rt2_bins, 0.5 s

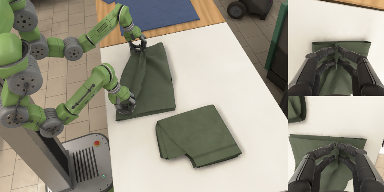R 407 -163 39, 26 -3 -97, -96 12 -26, 0, tips 18 -7 144, 18 8 143, -18 9 144, -18 -7 143. L 575 230 41, 26 -3 -97, 96 -12 26, 1, tips 19 9 145, 18 -8 143, -18 -8 143, -18 9 144. Base. Camera 365 -1012 1064, 9 65 -75, 95 -28 -13

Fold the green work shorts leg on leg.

0 123 128 127 128 128 128 228 128 102 141 128 160 146 128 159 146 128 96 147 124 128 128 127 129 128 229 128 154 142 128 95 147 128 95 148 128 161 148 128 128 128
